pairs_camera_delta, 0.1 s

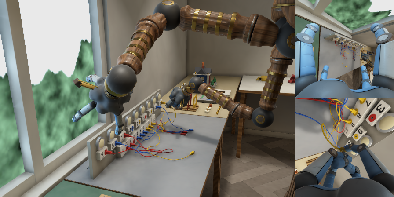R 146 46 1845, -50 48 72, -48 -85 23, 0, tips 0 18 151, 14 -1 177, 0 -25 109, -13 0 176. L -161 24 1005, -32 27 91, -49 -87 8, 195, tips 0 110 179, 110 0 179, 0 -110 179, -110 0 179. Base. Camera 747, -3 -96 -29

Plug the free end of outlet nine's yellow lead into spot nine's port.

R: position x=-13 y=+4 z=+10 rotation rx=-1.1 ry=-11.1 rz=-3.6 thumb thumb_x=+0 thumb_y=+4 thumb_z=-5 index index_x=-18 index_y=+0 index_z=-11 middle middle_x=+0 middle_y=-2 middle_z=+4 ring ring_x=+17 ring_y=-1 ring_z=-10 | L: position x=+0 y=+0 z=+0 | base forward=+0 left=+0 turn_left=+0.0
